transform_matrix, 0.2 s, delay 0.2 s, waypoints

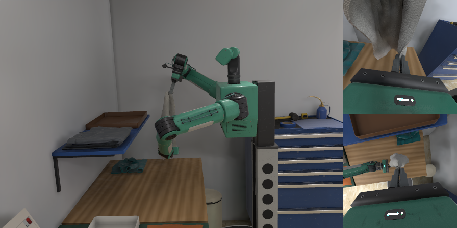R 438 -129 540, 34 -1 -94, 0 -100 1, 4. L 443 -79 167, -13 -96 -24, -99 13 0, 3. Base. Camera 307 1869 753, 7 -98 -18, -100 -6 -5
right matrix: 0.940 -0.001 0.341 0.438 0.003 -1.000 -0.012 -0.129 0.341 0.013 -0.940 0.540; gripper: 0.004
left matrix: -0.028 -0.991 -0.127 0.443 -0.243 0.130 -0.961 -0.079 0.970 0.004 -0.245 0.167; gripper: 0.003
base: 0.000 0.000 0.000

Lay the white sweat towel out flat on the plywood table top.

right matrix: 0.948 -0.104 0.302 0.440 -0.114 -0.993 0.015 -0.134 0.299 -0.049 -0.953 0.540; gripper: 0.000
left matrix: -0.026 -0.992 -0.127 0.445 -0.241 0.130 -0.962 -0.051 0.970 0.005 -0.243 0.183; gripper: 0.000
